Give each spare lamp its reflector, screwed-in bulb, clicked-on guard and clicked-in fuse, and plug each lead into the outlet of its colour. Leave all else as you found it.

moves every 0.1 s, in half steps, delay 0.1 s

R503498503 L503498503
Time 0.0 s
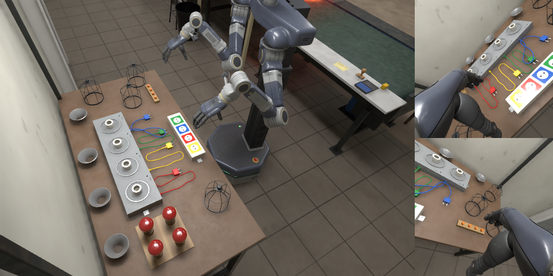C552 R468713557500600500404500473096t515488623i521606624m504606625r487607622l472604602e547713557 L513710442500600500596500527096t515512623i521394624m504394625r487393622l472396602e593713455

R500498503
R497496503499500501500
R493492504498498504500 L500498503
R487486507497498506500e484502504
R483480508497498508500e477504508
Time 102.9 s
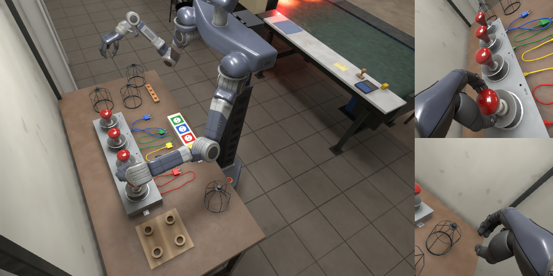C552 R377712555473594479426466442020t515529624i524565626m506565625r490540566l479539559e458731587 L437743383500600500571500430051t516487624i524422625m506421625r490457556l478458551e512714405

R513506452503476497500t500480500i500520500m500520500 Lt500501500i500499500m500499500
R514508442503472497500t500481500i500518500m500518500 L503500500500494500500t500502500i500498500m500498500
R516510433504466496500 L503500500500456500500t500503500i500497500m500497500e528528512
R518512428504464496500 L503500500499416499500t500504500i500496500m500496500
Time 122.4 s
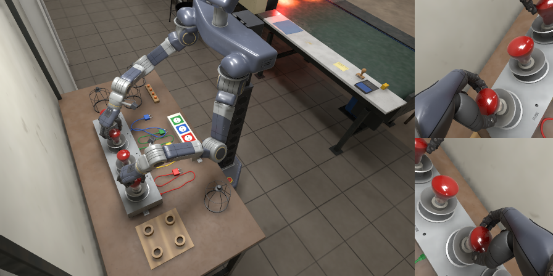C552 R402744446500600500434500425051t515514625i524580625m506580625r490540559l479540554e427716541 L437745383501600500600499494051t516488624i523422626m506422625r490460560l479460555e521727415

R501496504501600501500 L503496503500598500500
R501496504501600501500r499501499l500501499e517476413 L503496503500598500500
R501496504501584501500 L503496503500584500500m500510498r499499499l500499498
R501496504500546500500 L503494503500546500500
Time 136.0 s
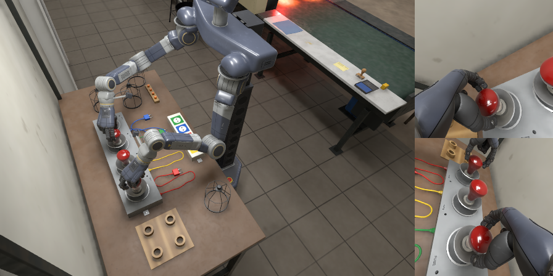C552 R402745447500600501512501401061t515508625i524585626m507585626r490540566l479539559e422710543 L437745383500600500571500571062t515491624i524415626m507415626r490460566l478461559e520733424

R503498500499408499500 L501498501500408500500
R503498500499416501500 L501500501500416497500
R501496501499434501500 L501498501500434497500
R503496503500466500500 L500496503499468499500
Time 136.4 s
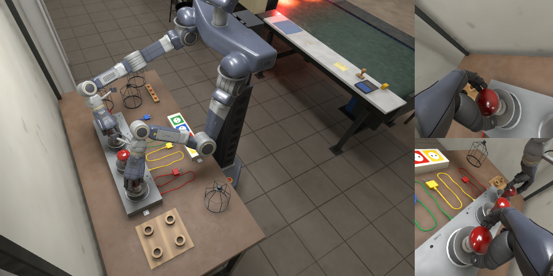C552 R402745446500600501572500431061t515509625i524585626m507585626r490540566l479539559e420698526 L437745383500600500509500600062t515491624i524415626m507415626r490460566l478461559e508730425

R504498504500492500500 L503498503
L504500504500500500500
hold
R500500503
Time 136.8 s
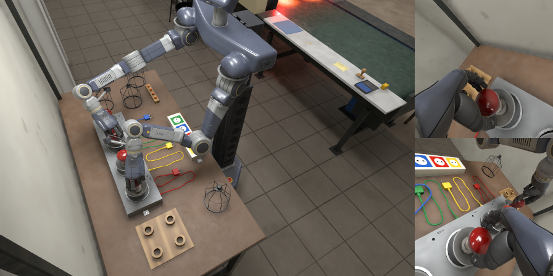C552 R402744446500600500582500443061t515509625i524585626m507585626r490540566l479539559e421695521 L437745383500600500494500600062t515491624i524415626m507415626r490460566l478461559e505728425

Rt500503500i500497500m500496500 Lt500497500i500502500m500504500
R501500501t500505500i500496500m500495500 Lt500495500i500503500m500505500
R503500503i500496500m500494499 L501500501i500504500m500505500
Rt500504500i500495500m500494499 L501500501t500496500i500504500m500506500
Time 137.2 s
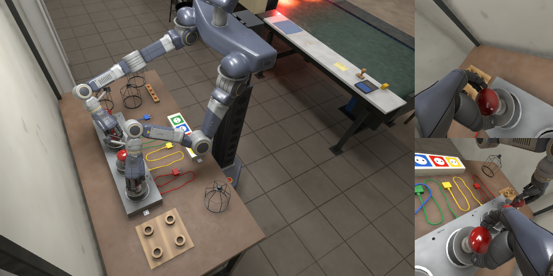C552 R402745446500600500582500442056t515511625i524583626m507582626r490540566l479539559e421694521 L437745383500600500494500600057t515489624i524417626m507418626r490460566l478461559e505728425

R501500504500504500500t500499500i500495500m500499500 L501500501500504500500t500501500i500504500m500500499
R501500504500530500500t500502500i500499500m500498500 L501500501500530500500i500505500
R501500504501560501500t501510499i500497499m499495499r500500498l500500499e489546573 L500500503500562500500i500502500e544516494
R501500504499580501500t501517498i499494499m499492498r500500497l501500497 L501498504500580500500t500493500i499502500m500504500r500500499
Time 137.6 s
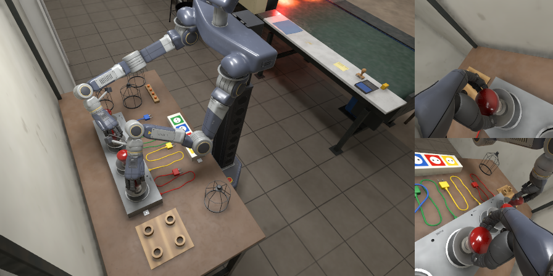C552 R402745446500600500576500435054t515511625i524580626m507580626r490540566l479539559e421697524 L437746383500600500504500600055t516489625i524421626m506419625r490460566l478461559e507729425

R501500504499592501500t502517498i499492499m499490498r500500497 L503496503500590500500t500485499i499505499m500508499r500500497l501500498
R501498504500598500500t502518497i499490499m500489497r500500497l501501497 L503498503500596500500t500481497i499509498m500509498
R501498501500596500500r500500497 L501498501500596500500i499510498m500509498r500500497l501499497
R501498501500594500500t502517498r500500497l500500498e513524531 L501496501501594501500i499511498m500510498r500500497e529490473
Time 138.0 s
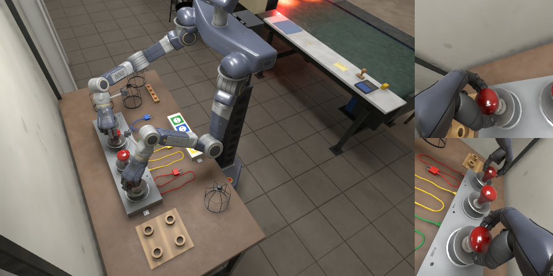C552 R402745446500600501529501404051t515514624i524580625m506580626r490540563l479539556e422709541 L437746383501600500557499582052t516487625i524420626m506420625r490460564l479461558e519733424

R501498504499594501500m500489498r500500497l500500498 L501496501500594503500i499510499r500500497l501500498
R501498504499596501500 L501496501500596503500r500500497l500500498
R503498503500598500500r500501497l500501498 L503496503500598500500
R501498501500600500500 L501496501500598500500t499482498r500499497l500500498
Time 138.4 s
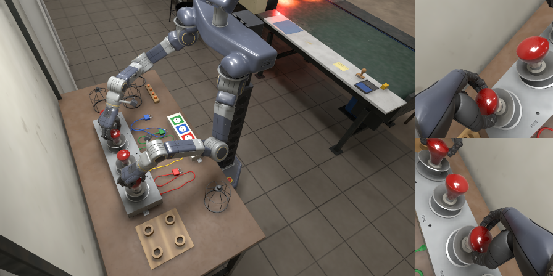C552 R402745446500600500450500413051t515514624i524580625m506580626r490540559l479540553e425714545 L437746383500600500599500514051t516487624i524421625m506421625r490460561l479460555e523730417

R500498503500600500500e512494431 L501496501500600500500
R501498504500600500500r499501499l500501499 L501496501500600500500r500499498l500499498
R500496503501600501500 L501496501501600499500
R503496503501588501500 L501494501503586500500
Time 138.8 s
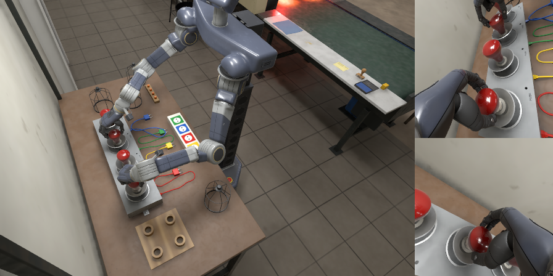C552 R402745446500600500404500471051t516514625i524580625m507580626r490541557l479541552e429715531 L437746383500600499582499443051t516487624i524421625m506421625r490459558l479460553e517718406

R503496503500550500500t500518497r500502499 L501494501501548501500r499499499l500499499
Re499488487 L503494503500516500500
hold
Lt498483498r500499499
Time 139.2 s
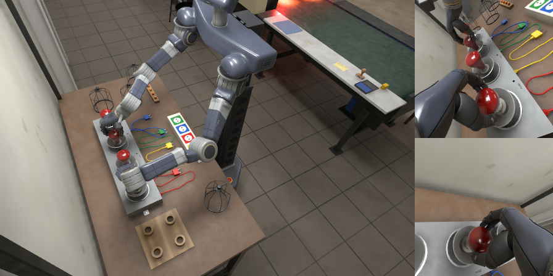C552 R402745446501600500401501512051t515513625i524580625m506579626r490543556l478542551e432712520 L437746383499600500553501415051t517487625i524420626m507421625r490458557l478459552e509708402

Rt500512499i499494500m500493499 Lt499489499i499507499m500506499
Rt500503500i500499500m500498500 Lt500497500i500502500m500502500r500500501
Rt500499500i500501500m500501500 Lt500501500i500499500m500499500r500501501
Rt500498500i500502500m500502500 Lt500502500i500498500m500498500
Rt500497500i500503500m500503500 Lt500503500i500497500m500497500
Rt500496500i500504500m500504500 Lt500504500i500496500m500497500
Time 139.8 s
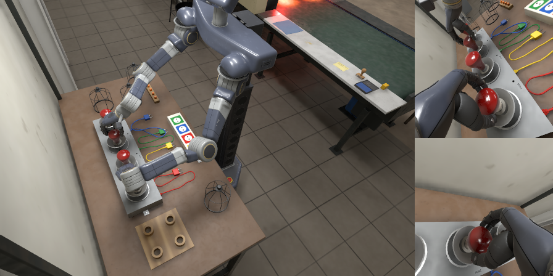C552 R402745446500600500401500511055t516512625i524582626m507582626r490543556l478542551e431711520 L437746383500600500553500415055t516488625i524418626m506418625r490458557l478458551e509708402

Ri500502500r500499501l500499501 Lm500497500
Rt500499500r500499502l500500503 L500498503i500499500r500500502l500501501
R500500503500488500500m500500499r500498506l500498505 L500498503500488500500t499500500l500500503
R500500503500450500500r500499504l500499503 L501498504499450499500r500501506l500501503
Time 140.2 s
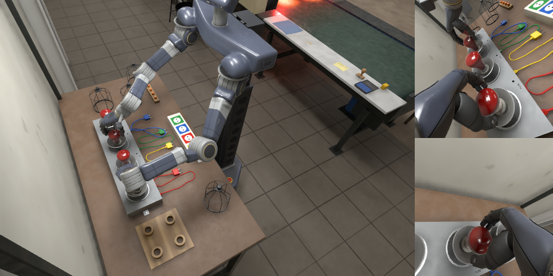C552 R402745446500600500401500511062t516508625i524585626m507585626r490542557l478541552e431711520 L437745383500600501553500415062t516492625i524415626m506415625r490458557l478459551e508708402

R501500504500416500500r500499507l501498504 L501500504499416499500r500501504l501503504
R503498506500402500500e479514583 L503498506499404501500i499500500l501502505e558570538
R501498504500400500500r500499503l501499503 L501496504499402501500r500500502
R500498503497402500500r500500501 L500498503500400500500r500500502
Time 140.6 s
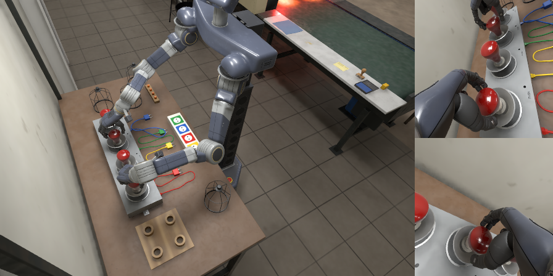C552 R402745446500600501409501459061t516508625i524585626m507585625r490540565l479539558e428715534 L437746383500600500589499454062t515492625i524415626m506415625r490460562l478461557e519720408

R501500501499402499500r500500501e482490553 L500500503500402500500r500500502l500500502
R500500503499404499500l500500501 L500498503500404500500r500500502
R499498501499406499500 L500498503500406500500
R499496501499406499500 L500498503500406500500
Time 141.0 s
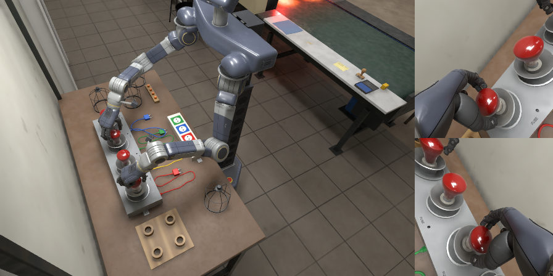C552 R402745447500600501461501408061t516508625i524585626m507585625r490540566l479539559e424713545 L437745383500600500596500527062t515492625i523415626m506415625r490460565l478461560e523730418

R500496500499404499500 L501500501500404500500
R501498501499402499500 L501500501500404500500
R501498501497404500500 L501498501499404499500e449484499
R501498501499410501500 L501498501499408499500
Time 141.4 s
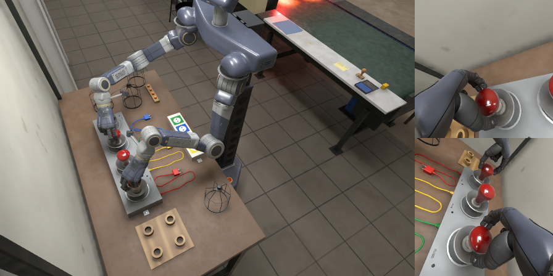C552 R402745447500600501532501405061t516508625i524585626m507585625r490540566l479539560e421706539 L437745383499600501555500584062t515492625i523415626m506415625r490460566l478461560e518733424

R501498501499416501500 L503498500500416500500
R504498502500438500500 L501498501501438499500
R504498502500470500500 L501498501500470497500
hold
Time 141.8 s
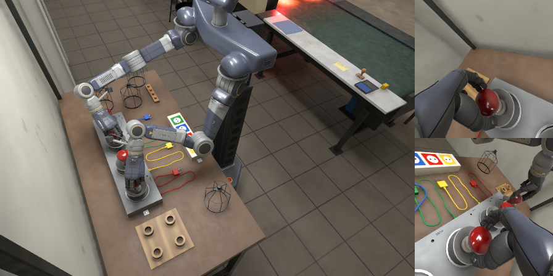C552 R402745446500600500580500440061t516508625i524585626m507585625r490540566l479539560e421695522 L437745383499600500497500600062t515492625i523415626m506415625r490460566l478461560e506728424

hold
L501498504
hold
Rt499504500i499496500m500496500 Lt500497500i500503500m500504500
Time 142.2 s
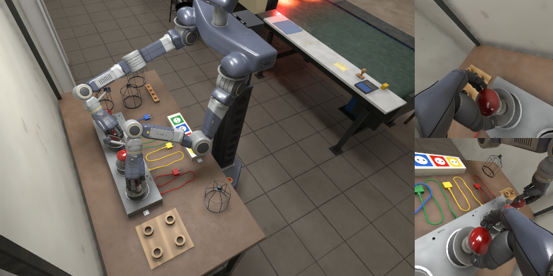C552 R402745446500600500582500443061t516508625i524585626m507585625r490540566l479539560e421694521 L437745383500600500494500600062t515492625i523415626m506415625r490460566l478461560e506728424

Ri499495500m500495500 L501500501t500496500i500504500m500505500
R503500503t500504500i500495500m500495500 L501500501t500496500i500504500m500505500
Rt500504500i500495500m500499500 Lt500496500i500505500m500505500
R501500504500506500500t500503500i500499500m500499500 L501500501500506500500t500501500i500505500m500500499
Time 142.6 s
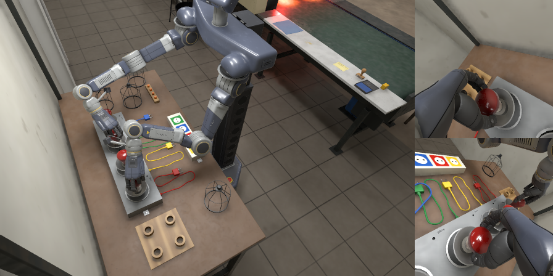C552 R402745446500600500582500443054t515511625i524580626m507581625r490540566l479539560e421694521 L437746383500600500494500600055t515489625i523419626m506419626r490460566l478461560e506728424

R500500503500534500500t501509499i499497499m500496499r500500498l500501498 L501500501500534500500t499500500i500500499m500501500
R501500504500564500500t502516498i499493499m500492498r500500497l501500497e489546576 L501500504501564501500t500492499i500502499m500504499r500500499l501500499
R501500504499582501500t501516498i499492499m499491498r500500497l501501497 L503498503501580501500t500484498i500505499m500507499r500500497l501500497
R503500503499592501500t501517497i499489499m499489498r500500497l501501497 L501498504499592501500t500482497i500508499m500508498e557516493
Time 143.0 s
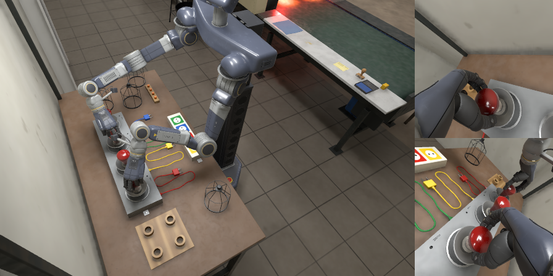C552 R402745446500600501559501419051t515514624i524580625m507581625r490540564l479539557e420700530 L437746383500600501527499596053t516488624i523420625m506420625r490460565l479461559e511730424

R503498503500596500500r500500497 L501498501499596501500t500484498i499509500m500509498r500500497l501500497
R501498501499592499500t502516498r500500497l500500498 L501496501500592500500t500483498i499511499m500511498r500500497l501499497
R500498503499590499500r500500497l500500498 L501496501500590500500
R501498504500590500500 L501496501500590500500r500500497l500500498
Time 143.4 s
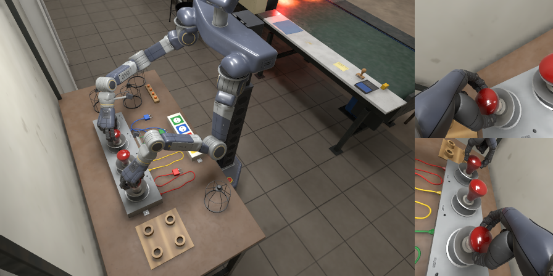C552 R402745446500600500493500400051t515514624i524580625m506580625r490540560l479540554e422710545 L437746383501600500583499556051t516487624i523421625m506421625r490460561l479460555e522733422

R503498503500592500500t501517498i499490499r500501497l500501498e510512488 L503496503500592500500t500482497i499509499m500509498l500500498
R503498503500596500500 L503496503500596500500r500499497l500500498
R500498503500598500500 L503496503501598501500
R498498504501600501500t504517498r499501499l500501499e513496430 L501496501501598501500l500499498
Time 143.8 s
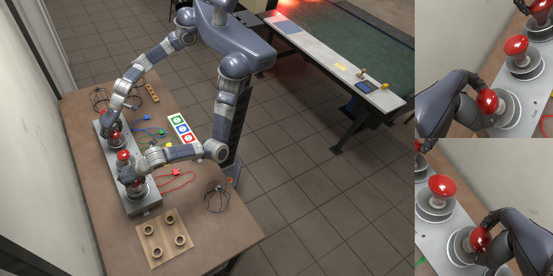C552 R402746446500600499430500429051t512514624i524579625m506581625r490541557l479541552e425714543 L437746383501600500599499488051t516487624i523421625m506421625r490459558l479460553e523727414

R500498506503602500500 L501496501500600500500
R498498507501602499500t508517498i498491499r500501499 L501496501500600500500r499499499
R501498504500592500500 L503494503500590500500
R504496499501556501500t514517498i497490499m500493499r500501499 L501494504500554500500r500499499l500499499
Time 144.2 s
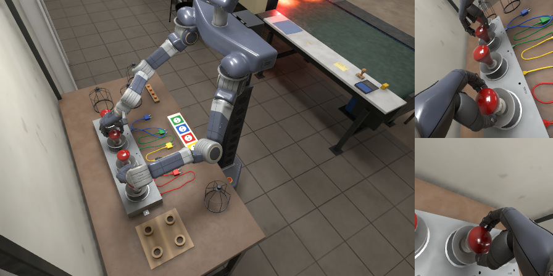C552 R401746447501600500400501495048t506515624i525579625m506577625r490542557l478542551e429713528 L437746383500600500565500424051t517487624i523420625m506421625r490458557l478459551e514714404

R504496496t517517498e502484476
Rt519517498
R504496493497502500500
hold
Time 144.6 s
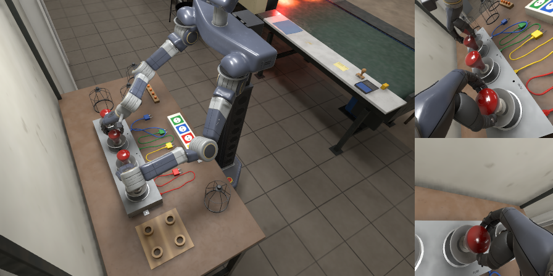C552 R402746448500600501401500511046t506516623i524578626m506576625r490543556l478542551e430711522 L437746383500600500553500415051t517487624i523421625m506422625r490458556l478458551e509708402

Lt497481498i500509499r499499500
Rt513511500i498493499m500496499 L501494501500502500500t498487499i500506500m500506499r500499500
Rt504503500i500498500m500499500 Lt500496500i500502500m500502500r501500500
R503498492t500499500i500501500m500501500 L503496500500492500500t500501500i500499500m500499500r500501500
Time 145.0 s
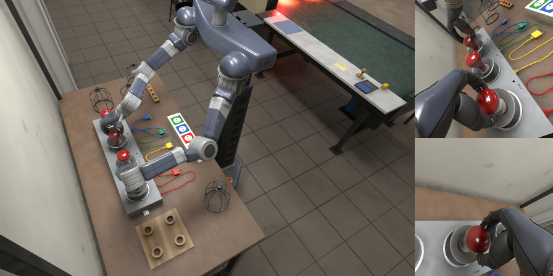C552 R402746448500600500401500511046t505516623i523578626m506576625r490543556l478542551e430711522 L437746383500600500553500415052t517488625i524421626m506421626r490457556l478458551e509708402

Rt501498500i500502500m500502500 L503496500500456500500t500502500i500498500m500498500
Rt502497500i500504500m500503500 L504498502499418499500t500503500i499497500m500497500
Rt503496500i500504500m500504500r500500501 L504500502500404500500t501503500i499496500m500496500e561570536
Rt507494501i500506500m500507500r500498503l500500503 L501500501500402500500
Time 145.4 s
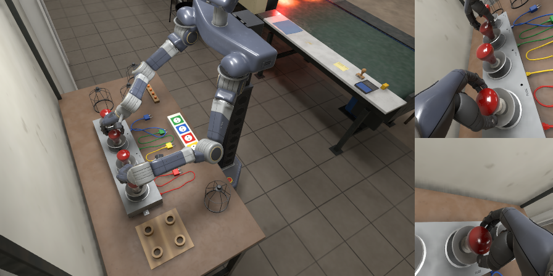C552 R402745446500600500401500512053t505513623i524582626m506580625r490543556l478542551e431711521 L437746383500600500583499444058t517491625i523417626m506418626r490458556l478458550e515715405

Rt508496501i500503500m501507500r500498506l501498505 L501498504500402500500
Rt507498501m500504500r500499504l501497504 L500498506500402500500m500499500l500500501
Rm501500500l500498504 L500498506500402500500t499500500i501500500r500501502l500501503
Rt502500500m500499500r500500502l500499503 L498498504500402500500t498499500r500501506l501503504
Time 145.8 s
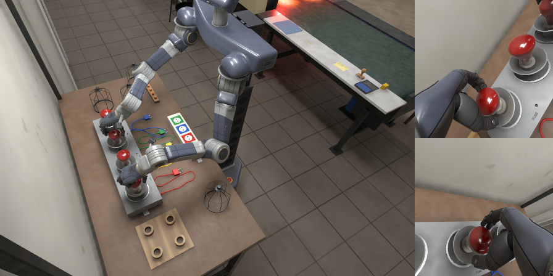C552 R402745446500600500401500511063t513508624i524586626m506587625r490541561l479539556e431711521 L437746383500600500599500516062t517492625i523415626m506416626r490458556l478458551e524728415

Rm500499500l500500502 L500498503500402500500r500501505l500501504
Rt501500500r500500502l501500502 L500498503500402500500l500501502
Rr500500502 L500500503499402499500r500500502l500500502e459496509
Rr500500502 L500500503499412499500r500500502
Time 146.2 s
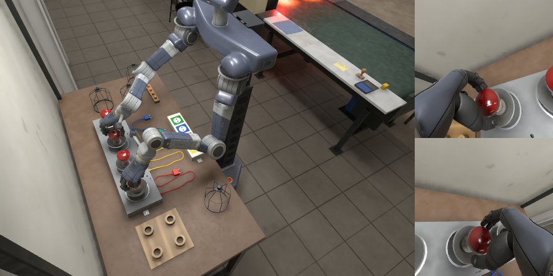C552 R402746446500600500401500511063t514508624i524586626m506586625r490541564l479539559e431711521 L437746383499600501562500578061t516492625i524415626m506416626r490459561l478461555e521733423

Rr500500502 L501498501499446499500r500500502l501500502
Lr500500502
Lr500500502l501500502
Lr500500502
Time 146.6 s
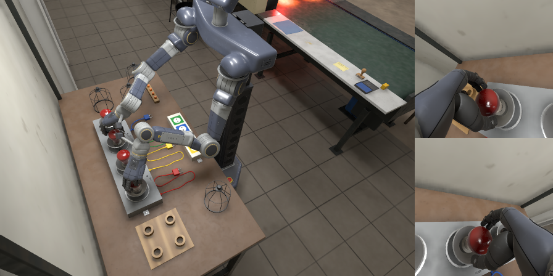C552 R402746446500600500401500511063t515508624i524586626m506586625r490541566l479539560e431711521 L437746383500600500533500594061t516492625i524415626m506416626r490459564l479461557e514731423

Ll500500502
L500498503m500501500
Lt499496500i500504500m500505500
L500500503
Lt500496500i500505500m500506500
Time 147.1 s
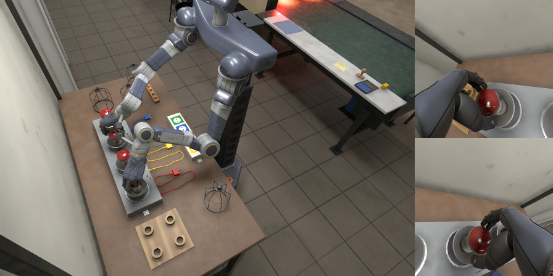C552 R402746446500600500401500511063t515508624i524586626m506586625r490541566l479539560e431711521 L437746383500600500533500594059t515491625i524416626m506417626r490459566l479461560e514731423

L503500503t500501500i500505500m500501500
L503500503500526500500i500505500
L503500503500566500500t500497500i500501500m500503499
L501500504500590500500t501489499i500505499m500506498r500500498l500500498
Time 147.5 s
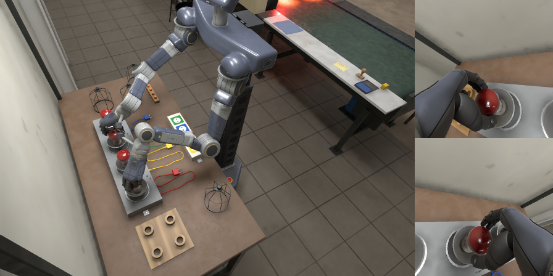C552 R402746446500600500401500511063t515508624i524586626m506586625r490541566l479539560e431711521 L437746383500600500541500591055t515490625i524421626m506420626r490459566l479461560e516732423

L501498504500598500500t501483498i499508499m500509498r500500497l501500497e537496478
L501498504501600501500t500483498i499510499m500509498
L498498504501600501500t497485498r500500497l501499497
L500496506500600500500t494485498r500500497
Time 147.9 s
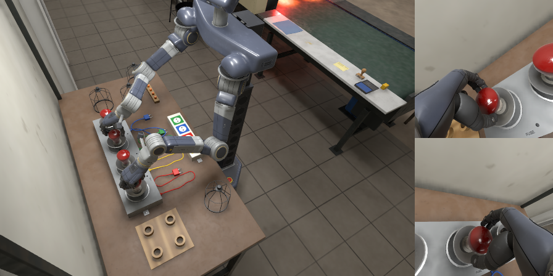C552 R402746446500600500401500511063t515508624i524586626m506586625r490541566l479539560e431711521 L437746382501600500586499551051t519487625i524420625m505421625r490459563l479461557e524731420

L501496501500600500500t491485498l500500498
L503496500501600501500t488485498i500507499r500500497l500500498
L503496494500600503500t484485497m501508498l500500498
L502496493500600503500
